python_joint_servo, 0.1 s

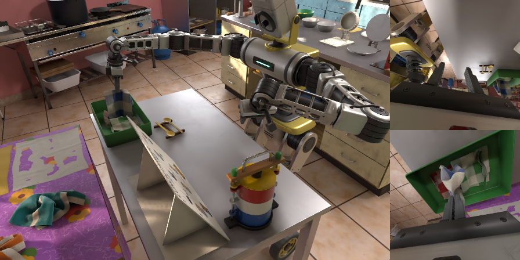R joints 96 44 -90 44 -93 90 -166, 587 -441 177, 11 -5 -99, 24 97 -3, 3. L joints 86 67 -74 123 126 -82 -58, 304 157 210, -25 -53 -81, 90 -43 0, 48. Torso joints 421. Base. Camera 920 800 757, -43 -71 -56, -84 53 -4
right.servo_j([1.683, 0.762, -1.564, 0.775, -1.630, 1.576, -2.892])
right.gripper.move(0.003)
left.servo_j([1.500, 1.175, -1.285, 2.150, 2.200, -1.438, -1.018])
left.gripper.move(0.048)
torso.move(0.421)
base.move(0.000, 0.000, 0.000)

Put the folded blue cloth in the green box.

right.servo_j([1.657, 0.749, -1.580, 0.820, -1.652, 1.549, -2.842])
right.gripper.move(0.004)
